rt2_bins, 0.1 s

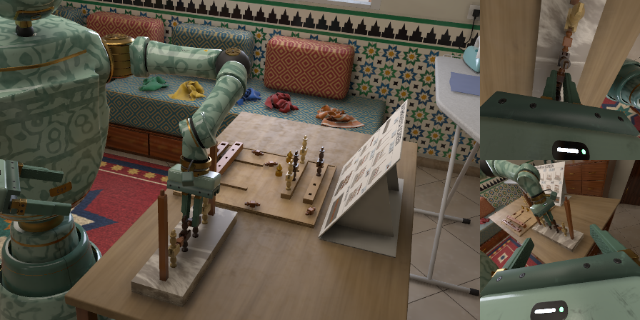R 461 -157 264, 36 88 -33, 93 -38 0, 110. L 503 126 96, 6 -14 -99, -91 -41 0, 14. Base. Camera 1219 -505 752, -60 66 -46, 72 69 6

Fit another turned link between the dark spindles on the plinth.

0 128 128 128 128 128 128 0 128 128 127 128 128 128 255 128 128 128
